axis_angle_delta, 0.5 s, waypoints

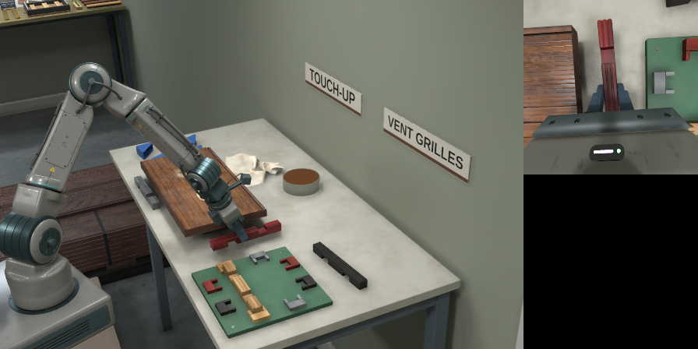R 562 -150 38, 37 -12 -92, -30 -96 0, 24. Base. Camera -403 -1343 993, 59 67 -45, 73 -68 -5

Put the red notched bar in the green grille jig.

position: -4.0 -5.2 6.7; rotation: -0.09 -0.07 -0.99 0.7; gripper: 1.4
base: 0.0 0.0 0.0
